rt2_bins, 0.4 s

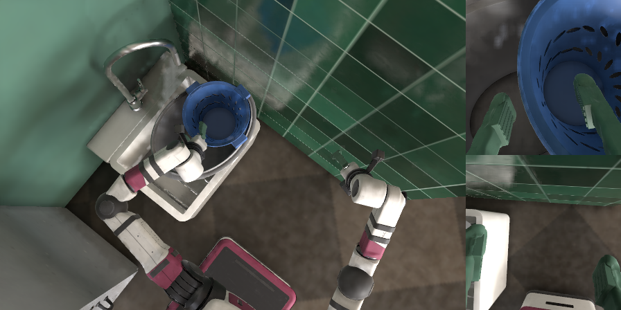R 602 38 749, 31 14 -94, -17 -96 -20, 100. L 427 483 593, 49 39 -78, 87 -31 39, 58. Camera 297 239 1917, 11 7 -99, 62 -79 1

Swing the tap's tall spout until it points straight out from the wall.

0 128 128 128 128 128 128 0 126 127 159 128 128 128 108
